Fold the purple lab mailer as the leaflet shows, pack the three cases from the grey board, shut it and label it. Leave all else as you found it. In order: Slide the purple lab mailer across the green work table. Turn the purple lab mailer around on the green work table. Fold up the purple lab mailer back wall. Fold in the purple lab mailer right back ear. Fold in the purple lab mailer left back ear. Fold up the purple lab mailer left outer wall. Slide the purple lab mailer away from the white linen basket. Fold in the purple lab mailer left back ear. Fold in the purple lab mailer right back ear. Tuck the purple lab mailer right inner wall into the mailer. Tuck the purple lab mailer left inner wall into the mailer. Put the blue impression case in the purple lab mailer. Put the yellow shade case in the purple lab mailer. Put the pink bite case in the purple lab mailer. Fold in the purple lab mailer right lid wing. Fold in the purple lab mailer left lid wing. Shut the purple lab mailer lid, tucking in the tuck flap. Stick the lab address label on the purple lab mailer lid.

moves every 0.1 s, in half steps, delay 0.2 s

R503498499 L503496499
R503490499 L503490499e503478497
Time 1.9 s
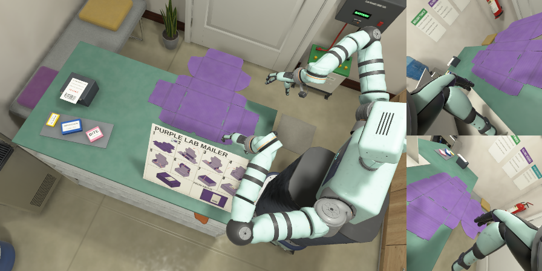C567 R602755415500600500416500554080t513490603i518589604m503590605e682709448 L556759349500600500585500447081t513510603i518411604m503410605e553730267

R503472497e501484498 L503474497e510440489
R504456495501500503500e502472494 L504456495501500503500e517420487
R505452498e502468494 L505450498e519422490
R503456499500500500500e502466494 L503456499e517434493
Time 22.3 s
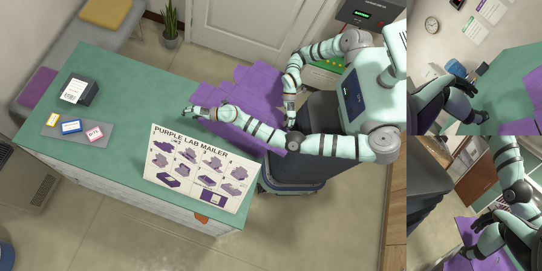C567 R626796391501596473502473404040t513513604i518566605m504565605e651791485 L511792400445583508582556488041t513487605i518434605m504434605e617759355

L521498537501512504500
L513498522501506503500
hold
hold
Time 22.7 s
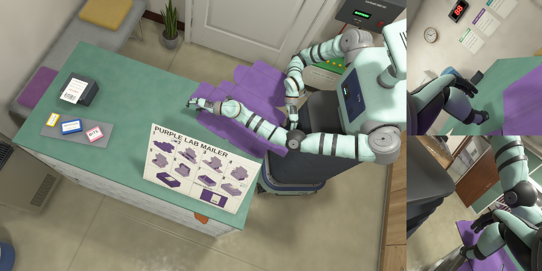C567 R628796390501596473502473404040t513513604i518566605m504565605e651792483 L514793409442581513579559482041t513487605i518434605m504434605e619760358

hold
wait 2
R499508497 L506506500
R492516497 L508516501
R489514496 L511514500
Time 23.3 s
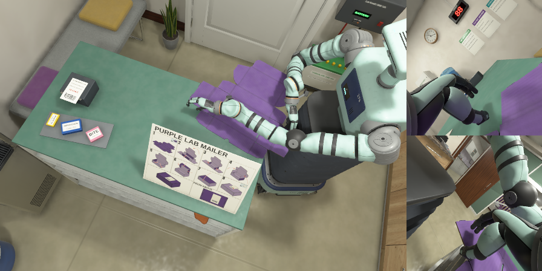C567 R627797390501596473502473404040t513513604i518566605m504565605e652792483 L514793409442581513579559483041t513487605i518434605m504434605e619760358

R489506496 L515506501
R487500495 L519500500
R488498498e496502492 L518498498
R495498509 L511498483
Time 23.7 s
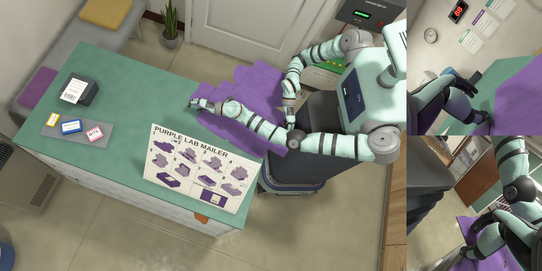C567 R624800389501596472502472404040t513513604i518566605m504565605e651792482 L517796410442581513579559482039t513486604i518434605m504434605e621764357

R500498519 L503498467498502499500
R501498526 L500498460t499504500
R502498529t497499500 L498498453500500500500t499505500
R500496534 L501498443t499506500
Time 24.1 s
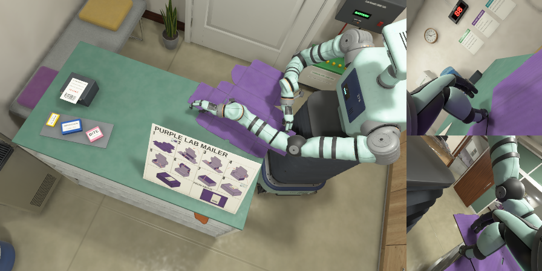C567 R623800392501596472502472404039t514513604i518566605m504565605e653792485 L518796405443581513579559482037t513484604i518434605m504434605e621767351

R496494541 L503498433t499506500e503510439
R493494544t497499500 L506498430t499506501e505510434
R490494545 L512498430t499506501e510512436
R487496553 L518500432e516514433
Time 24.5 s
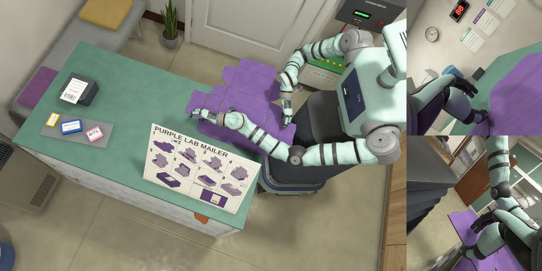C567 R622799402501596472502472404040t513513604i518566605m504565605e655789493 L519796391443581513579559482038t513485604i518434605m504434605e623770338

R487498559 L526500435501502498500t499507500e519512435
R484500562 L532500441499504496500t500507500e520508433
R481502563 L534500448499506496500e519500435
R479504563t499500500 L537500456498508493500e519494437
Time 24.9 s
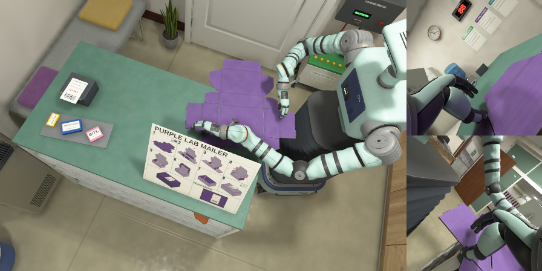C567 R619799415501596472502472404040t512513604i518566605m504565605e659784503 L524796377444582513579557481041t512487605i518434605m504434605e627773323

R480502561 L541500464498508493500e517490440
R480500555500502500500 L542502473498508493500e515488448
R479498548t501500500 L539502476497510490500t500505500e514486454
R481498540502504501500 L535502481498510493500e512486462
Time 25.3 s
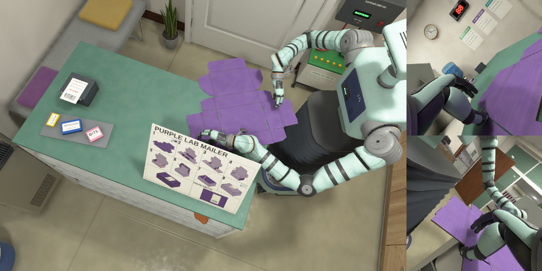C567 R614799427501596472502472404040t511513604i518566605m504565605e663779510 L532796370448584515581554476041t512487605i518434605m504434605e631771309

R485498531502504501500 L531502486498506493500
R491498518 L519502490499504496500t501505500
hold
hold
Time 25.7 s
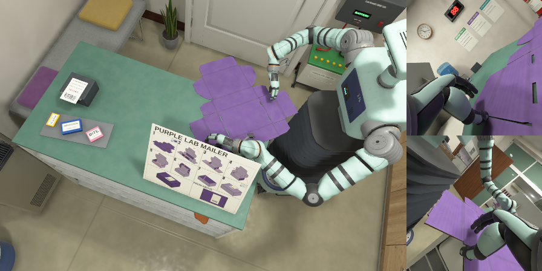C567 R610799435500596472500472404040t512513604i518566605m504565605e664777513 L539797366454587517582549470040t512487604i518434605m504434605e634769303

hold
Le507516511
Lt500506500e520544528
L502500501e528562546
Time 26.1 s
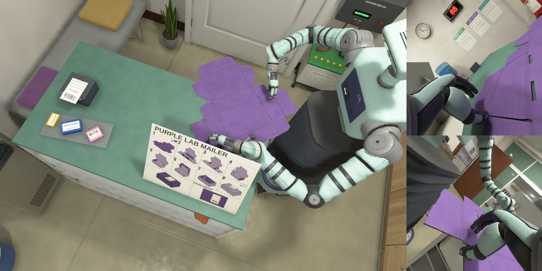C567 R610800435500596473500473404040t512513604i518566605m504565605e664777513 L539797366454587517582549470040t513487604i518434605m504434605e634770303

Le530564558
Le531560568
Rt501501500 L501500498e530556577
Le528548587
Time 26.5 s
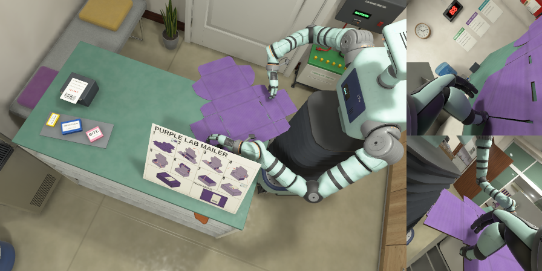C567 R610800435500596473500473404040t512513604i518566605m504565605e664777513 L539797366454587517582549470041t512488604i518434605m504434605e640782314

Le525538590
L503502499t500503501e516522563
hold
Rt499500500 Lt500503501
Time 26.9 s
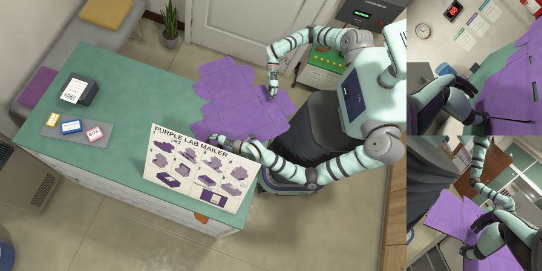C567 R610800435500596473500473404039t513513604i518566605m504565605e664777513 L539796366454587518582549470042t513489604i518434605m504434605e645790331

hold
Lt500503500
L501498498
L501492498
L498488495e493492485
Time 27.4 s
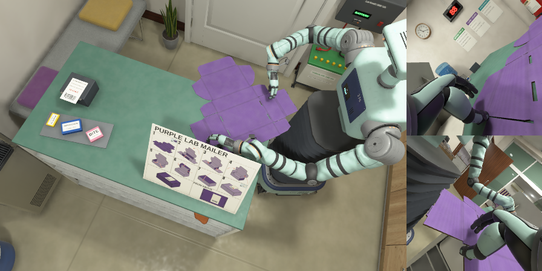C567 R610800435500596473500473404039t513513604i518566605m504565605e664777513 L539796366454587517582549470041t513487605i518434605m504434605e645791331

L495492483501498503500t500500499e491490471
R503498497t500499500 L493498478t500498500e494492476
R506498494 L497504486t500497500e497496490
R506498494 L501506498
